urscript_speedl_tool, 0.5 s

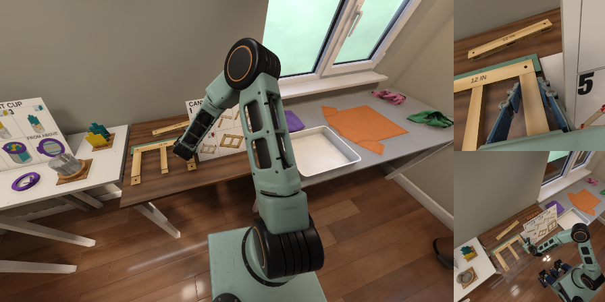R -212 618 546, -21 71 68, 96 1 30, 39. Base. Camera 644, 0 77 64, 100 0 0

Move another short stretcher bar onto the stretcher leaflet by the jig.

speedl(in_tool([0.000, -0.001, 0.001, -0.01, -0.01, 0.00]), a=5)
rq_move(155)
set_base([0.000, 0.000, 0.000])
